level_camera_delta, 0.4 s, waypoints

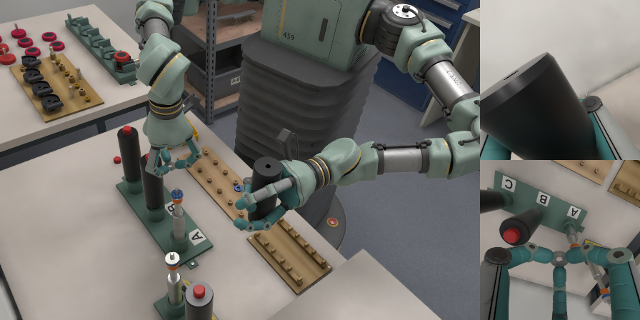R -103 624 617, 0 100 1, 50 0 -87, 19, tips 0 -19 132, 15 8 132, -15 8 133. L 36 549 460, -86 0 -51, -51 0 86, 30, tips 0 -14 123, 19 -14 147, -28 -14 147. Base. Camera 871, 5 69 72, 100 -7 0

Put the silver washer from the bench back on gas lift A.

R516509461499500500485t500503498i495497497m505497497 L500499500500500499506t500486487i499515498m497508499 B500500500
